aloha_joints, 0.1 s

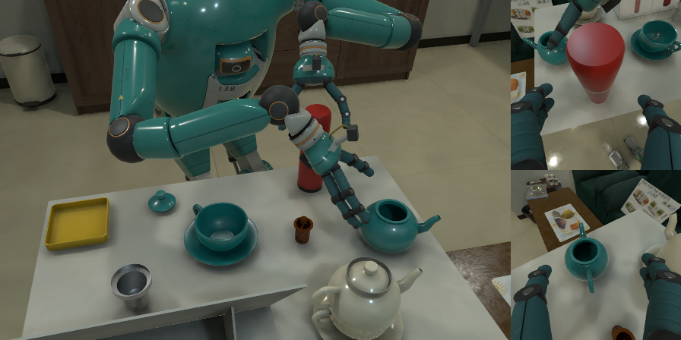R joints 80 50 -36 99 -126 65 -71, 677 -87 882, 61 42 -67, 59 -81 3, 126, tips 0 -75 146, 12 74 147, -12 74 147. L joints 97 45 -54 131 -128 91 -32, 468 -26 907, 53 -36 -77, -64 -77 -8, 124, tips 0 71 146, 12 -70 146, -12 -70 146. Torso joints 367. Base. Camera 1055 -623 1450, -62 46 -64, 59 81 0
[1.690, 0.779, -0.939, 2.289, -2.242, 1.587, -0.564, 0.98, 0.000, 0.071, 0.146, 0.012, -0.070, 0.146, -0.012, -0.070, 0.146, 1.404, 0.878, -0.628, 1.722, -2.205, 1.131, -1.244, 1.00, 0.000, -0.075, 0.146, 0.012, 0.074, 0.147, -0.012, 0.074, 0.147, 0.367, 0.000, 0.000, 0.000]

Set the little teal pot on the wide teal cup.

[1.691, 0.777, -0.939, 2.288, -2.240, 1.588, -0.564, 0.98, 0.000, 0.071, 0.146, 0.012, -0.071, 0.146, -0.012, -0.070, 0.146, 1.436, 0.799, -0.677, 1.593, -2.173, 1.097, -1.326, 1.00, 0.000, -0.075, 0.146, 0.012, 0.074, 0.147, -0.012, 0.074, 0.147, 0.367, 0.000, 0.000, 0.000]
